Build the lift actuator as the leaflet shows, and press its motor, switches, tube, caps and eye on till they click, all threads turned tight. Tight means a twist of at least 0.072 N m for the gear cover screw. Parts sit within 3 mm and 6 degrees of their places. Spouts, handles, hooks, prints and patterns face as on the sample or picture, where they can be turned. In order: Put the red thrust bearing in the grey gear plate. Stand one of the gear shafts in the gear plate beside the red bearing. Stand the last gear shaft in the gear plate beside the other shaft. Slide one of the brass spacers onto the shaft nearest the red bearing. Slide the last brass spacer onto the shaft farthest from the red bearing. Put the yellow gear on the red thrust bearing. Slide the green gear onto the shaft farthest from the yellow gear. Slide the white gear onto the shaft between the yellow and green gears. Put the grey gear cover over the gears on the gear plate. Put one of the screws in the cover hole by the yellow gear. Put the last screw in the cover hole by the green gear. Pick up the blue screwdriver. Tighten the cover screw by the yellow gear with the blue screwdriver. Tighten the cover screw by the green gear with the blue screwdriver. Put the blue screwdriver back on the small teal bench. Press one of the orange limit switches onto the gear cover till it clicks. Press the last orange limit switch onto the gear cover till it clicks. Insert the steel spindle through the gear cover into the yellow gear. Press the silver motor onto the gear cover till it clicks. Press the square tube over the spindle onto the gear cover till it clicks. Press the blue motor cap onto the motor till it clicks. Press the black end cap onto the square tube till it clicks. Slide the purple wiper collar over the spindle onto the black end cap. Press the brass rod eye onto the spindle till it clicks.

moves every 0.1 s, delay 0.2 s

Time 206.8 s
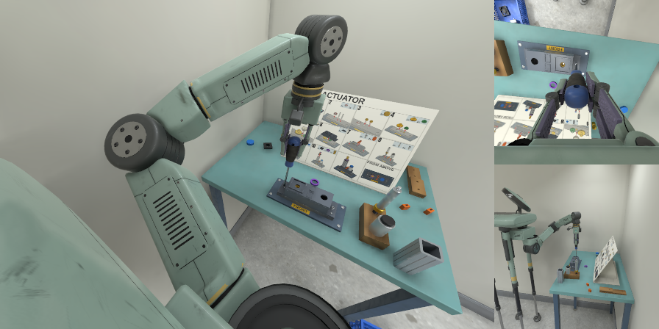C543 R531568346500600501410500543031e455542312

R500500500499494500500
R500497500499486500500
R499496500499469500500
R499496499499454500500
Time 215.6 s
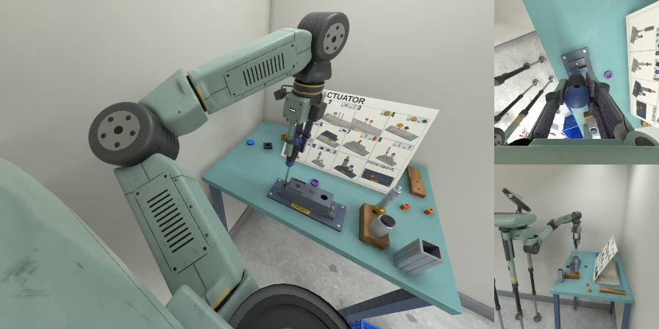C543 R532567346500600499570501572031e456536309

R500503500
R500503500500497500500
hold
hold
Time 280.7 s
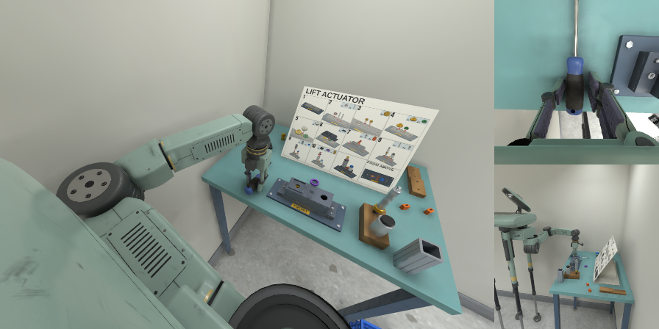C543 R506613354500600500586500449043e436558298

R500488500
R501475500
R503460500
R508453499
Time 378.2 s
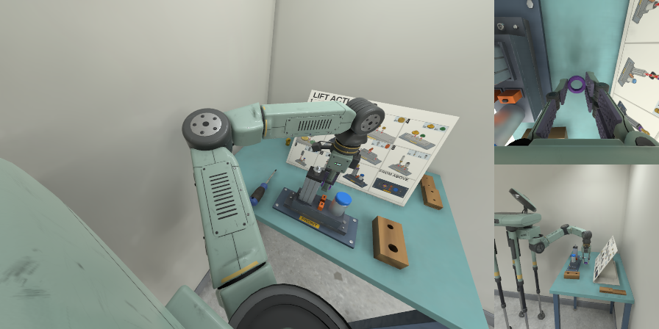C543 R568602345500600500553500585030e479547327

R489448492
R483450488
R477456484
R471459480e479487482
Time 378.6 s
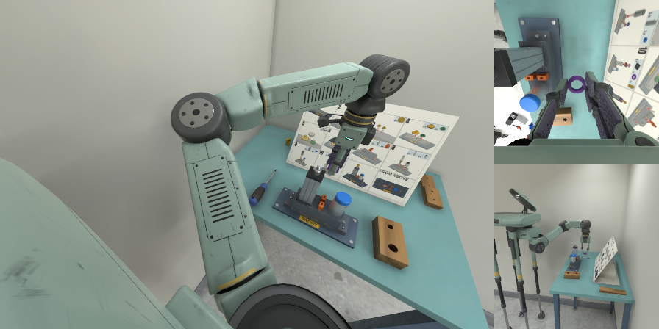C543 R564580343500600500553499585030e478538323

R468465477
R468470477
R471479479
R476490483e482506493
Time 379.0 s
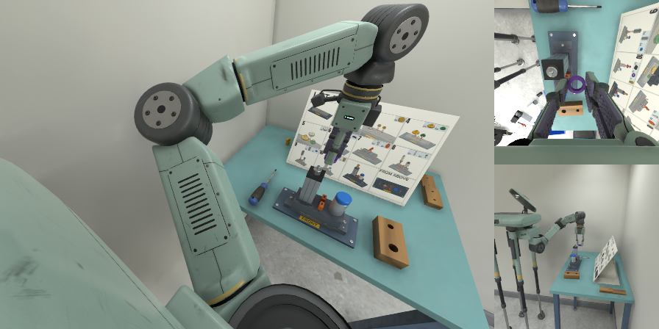C543 R552563334501600501553499585030e470531315

R486505490e488513501
R494514497e493513504
R499513500
hold
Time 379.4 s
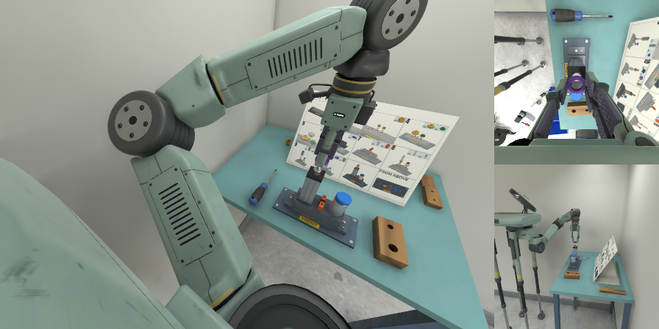C543 R544561329500600500553500585030e462532311

hold
hold
hold
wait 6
R500501500
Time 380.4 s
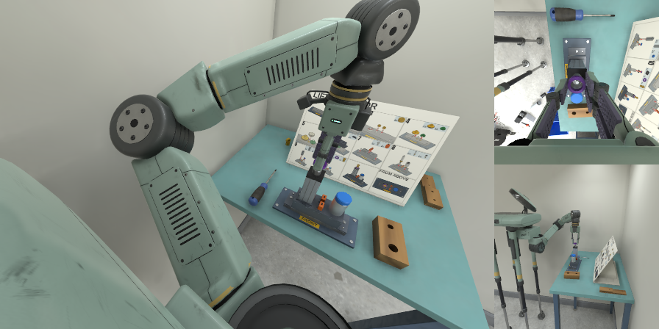C543 R544563329500600500553500585030e461534312

R500503500
R501504500
R501505500
R500506500
R500506500
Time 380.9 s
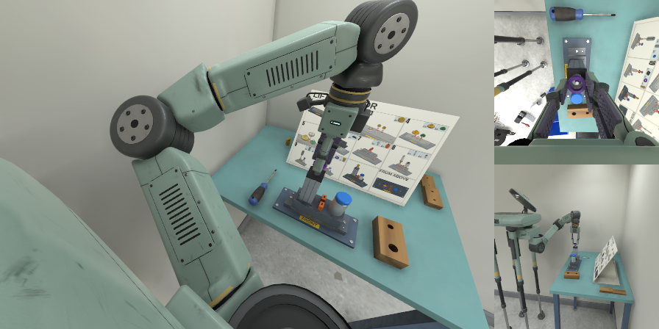C543 R544564329500600500553500585030e461535312

R500505500
R500506500
R500506501
R500506500
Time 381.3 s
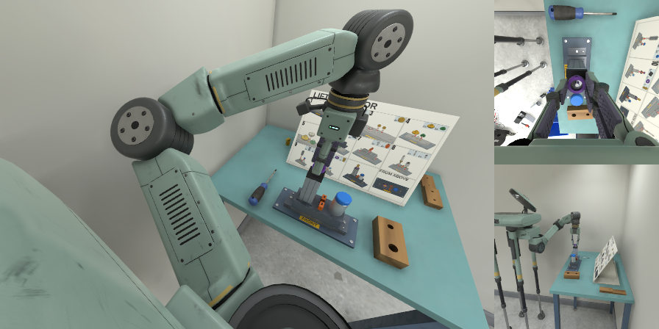C543 R544567329500600500553500585030e461535312

R500506500
R500507500
R500508500
R500508500
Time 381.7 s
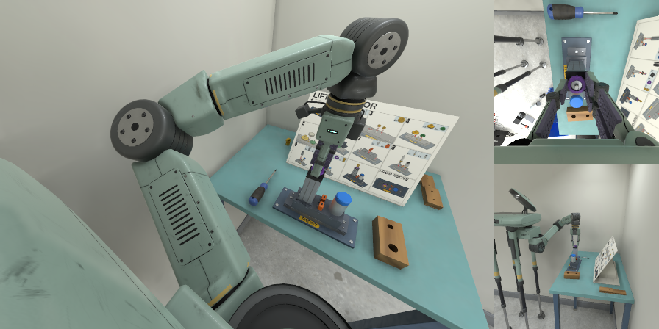C543 R544568329500600500553500585030e460536313

R500506500
R500500500
hold
hold
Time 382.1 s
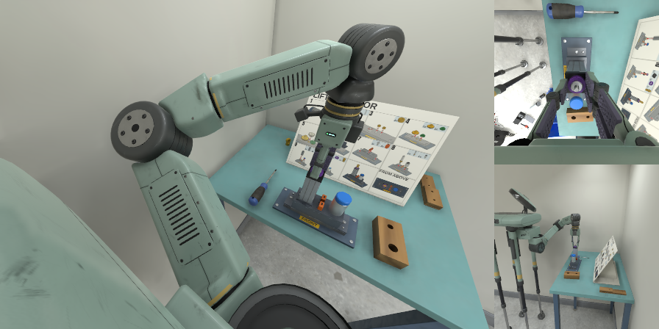C543 R544570329500600500553500585030e460537313

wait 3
R500500500500500500510
R500500500500500500509
hold
hold
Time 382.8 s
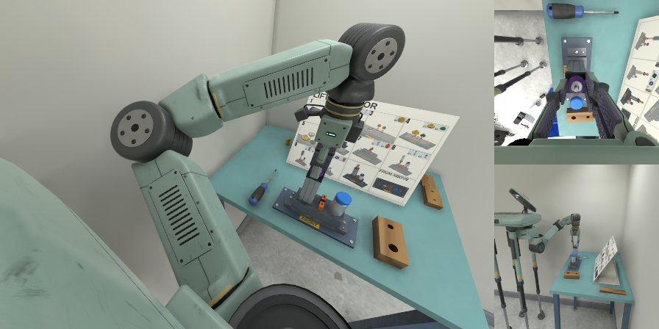C543 R544570329500600500553500585030e460537313

hold
hold
R500489500
R500476501500500499500
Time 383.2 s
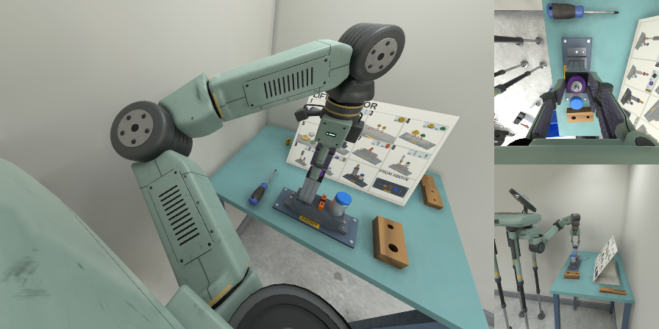C543 R544570329500600500553500585039e460537313

R499463505501500495500
R498462513502499493500
R494479528501493495500
R491504540498488500500
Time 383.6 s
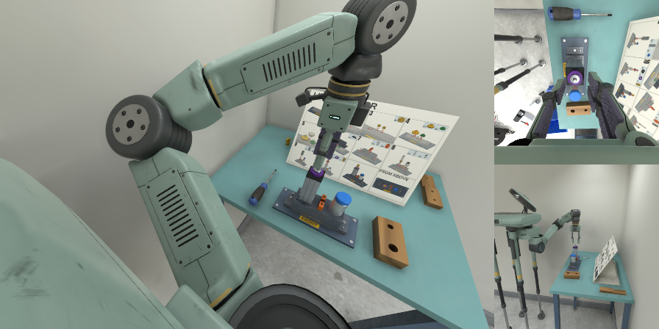C543 R544559330505600501553497585039e461534311

R489521548497486501500e502511509
R490527547497486500500e501516511
R490528546499487498500
R490528546500487497500
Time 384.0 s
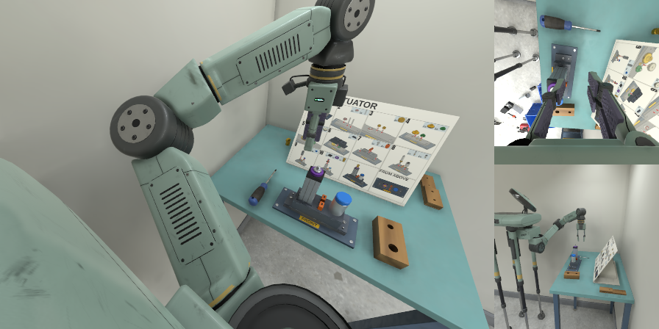C543 R541561347506600499539498592039e461535312

R490529547500487496500
R490529546500487496500
R490528546500488496500
R490529547500487496500
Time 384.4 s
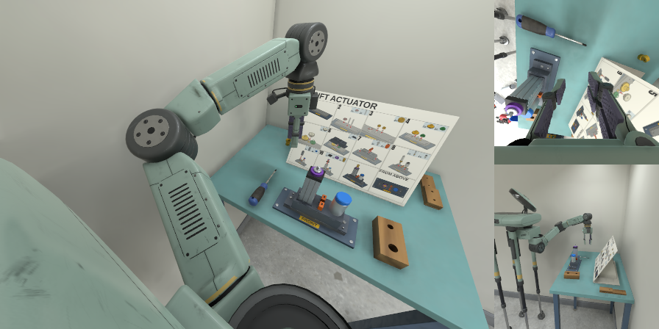C543 R537572366511599499521499598039e461542316

R490528546500487497500
R491529547500487497500
R494527547500488496500
R497525549500487496500
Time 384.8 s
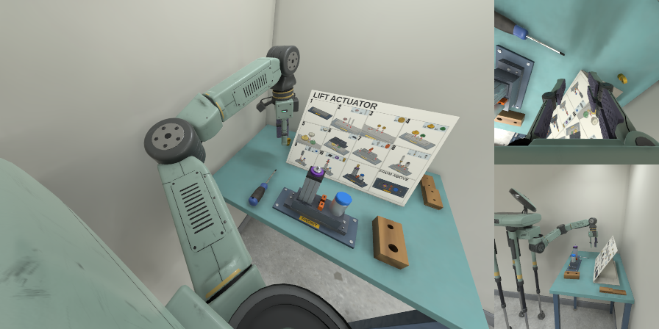C543 R532583385516599500503500600039e464549321

R507518550501486496500
R518511549502486496500
R528507546502486496500
R532506539502487497500
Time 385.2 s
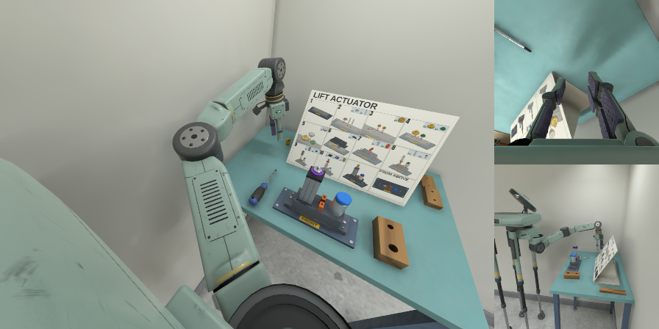C543 R533592405522597502484501599039e473554327

R532511525502490498500
R528517511502492498500
R518521504
R507519501
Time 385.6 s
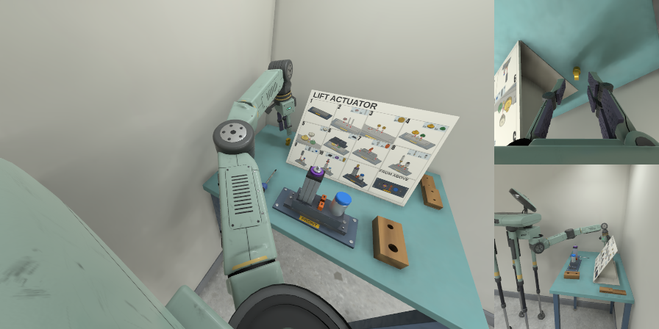C543 R545596418525596507469501595039e492556334

R501512500
hold
R501500500
hold
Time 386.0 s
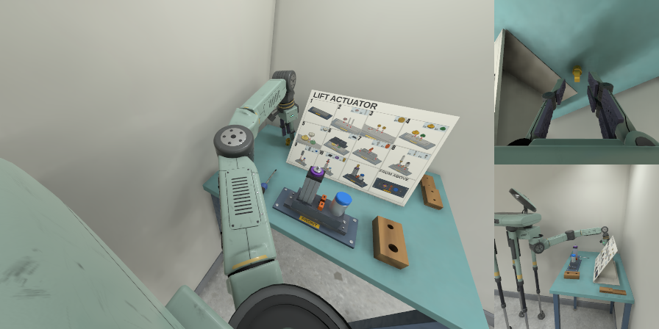C543 R548602419526596509466500594039e492560334

hold
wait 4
R499507500500500500485
R498513500
R497517500500501500500
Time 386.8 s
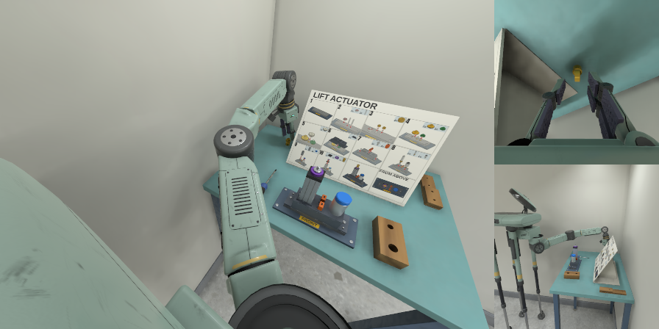C543 R549602419526596509466500594039e492560334

R499514500
R499509500
R500503500
hold
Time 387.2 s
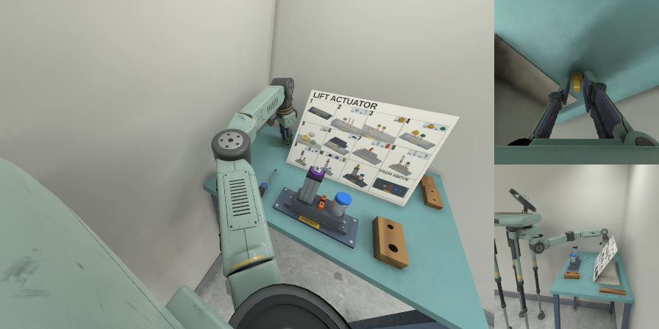C543 R548608419526596509467500594024e490563334

hold
R500500500500500500476
hold
hold
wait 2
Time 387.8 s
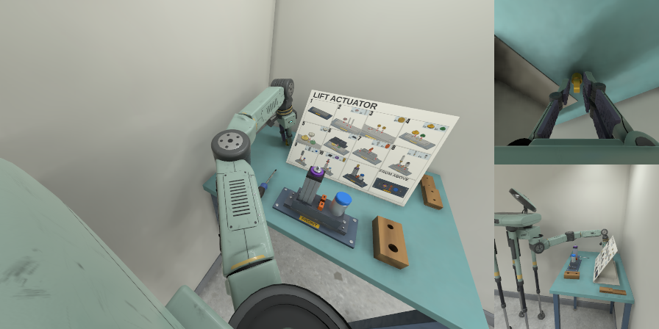C543 R548609419526596509467500594020e490563334

hold
hold
hold
hold
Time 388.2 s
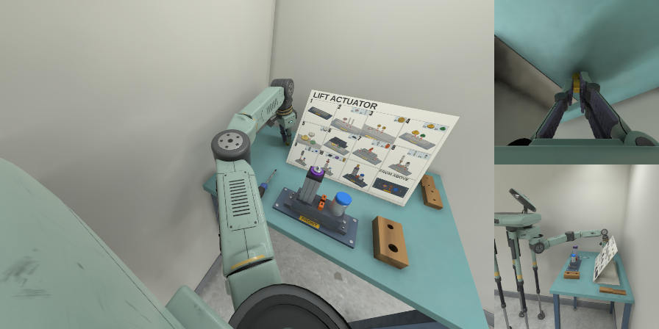C543 R548609419526596509467500594010e490563334

hold
R501488500
R499475500
R491464498501502500500
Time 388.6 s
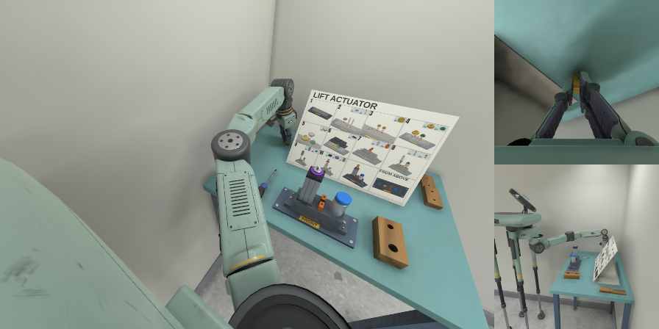C543 R548609419526596509467500594010e490563334

R480463495500505500500
R470472482500509500500
R466486468500512500500e452499486
R469494456500514500500
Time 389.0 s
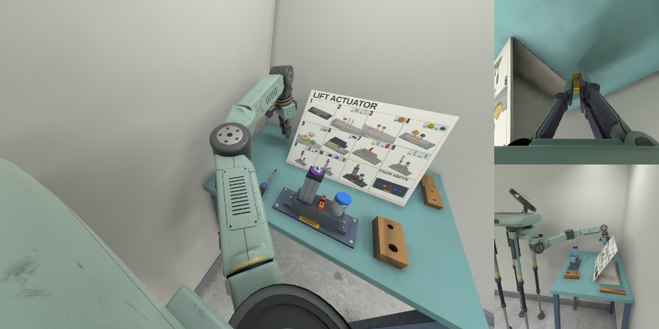C543 R544596418526596509470500595010e489557333

R476492450499515500500
R490486448499514500500
R500480447499514500500
R507476449498514500500
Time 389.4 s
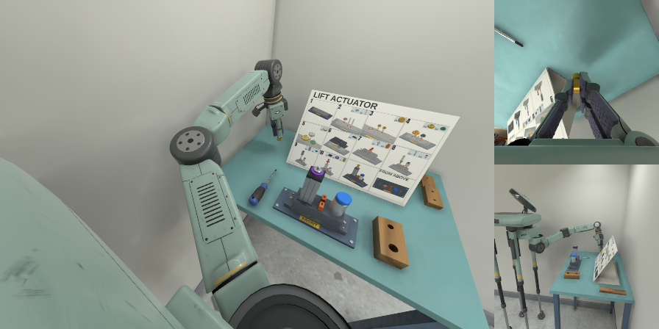C543 R532591402527596505488499599010e468557326

R510473449498514500500
R510473451499514500500
R511473450499514500500
R511473449499514500500
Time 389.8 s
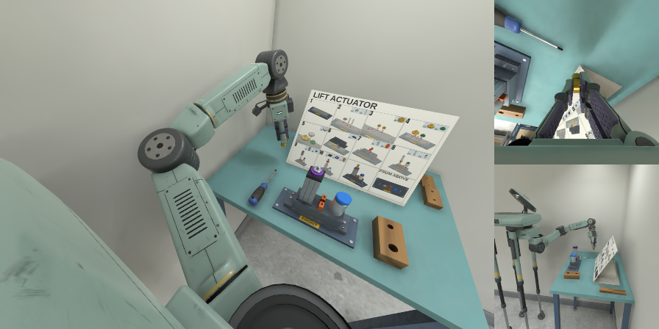C543 R533582381528596499507499600010e458553319

R512472449499514500500
R511472450499514500500e498491495
R511473450499513500500e500492496
R511474451499513499500
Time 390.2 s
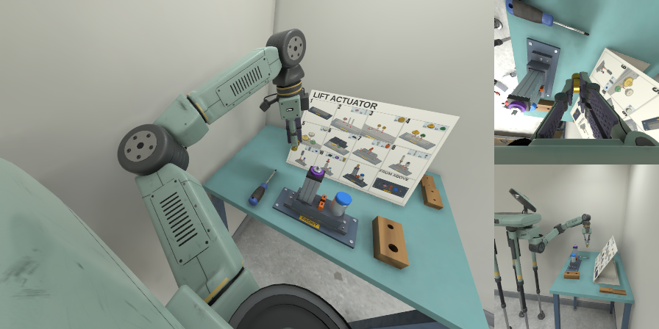C543 R538570360526596494527499596010e455548314

R511474452500513498500
R510477458501512496500
R508483463501511494500
R505497477499507498500
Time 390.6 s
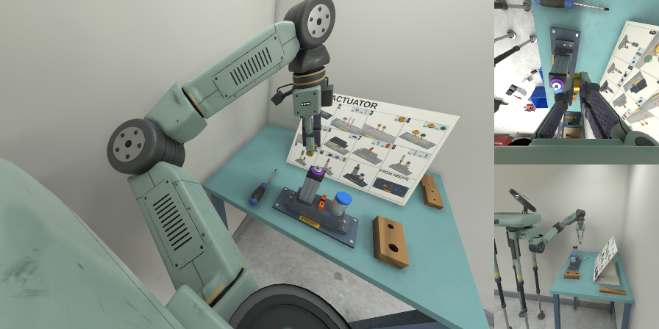C543 R542559340526596489544498590010e454544312

R503509488498503504500
R502511497498501505500
hold
R499500500
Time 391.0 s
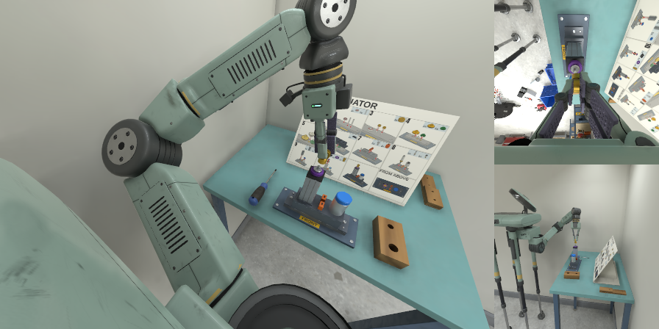C543 R544557329526596487553497585010e454543311

hold
hold
hold
hold
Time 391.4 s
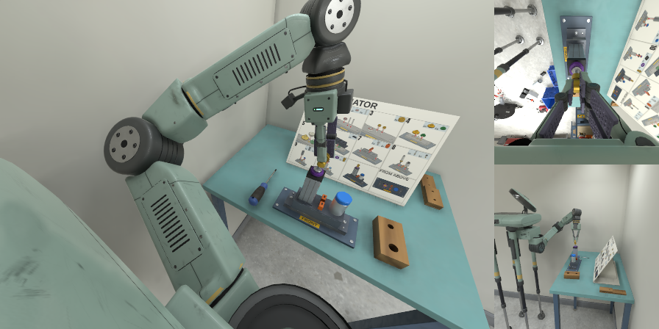C543 R544558329524596486553499585010e454543312

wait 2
R500501501
R499502501499500500500
R499503501
R499504500
R499506500
R500506500
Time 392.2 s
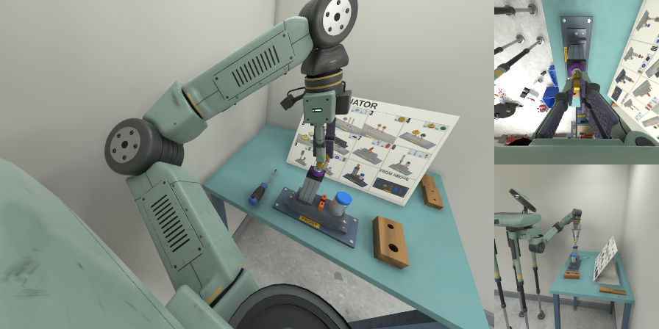C543 R544559329524596485553500585010e454543312

R500500500
hold
R501500500
hold
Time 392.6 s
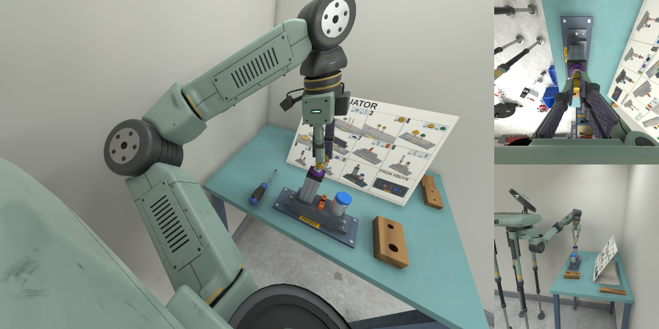C543 R543559329524596485553500585010e454544312

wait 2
R500501501500500501500
hold
R500501501
R499501501
